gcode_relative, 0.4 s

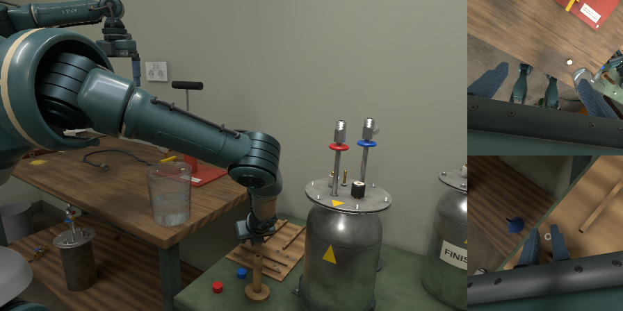R 513 -376 694, 55 36 -75, 56 -83 1, 18. L 484 27 1175, 0 0 -100, 0 -100 0, 110. Base. Camera -317 -609 1231, 91 31 -29, 32 -95 0

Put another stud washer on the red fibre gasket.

T1 G91 G1 X2.1 Y-0.1 Z-9.8
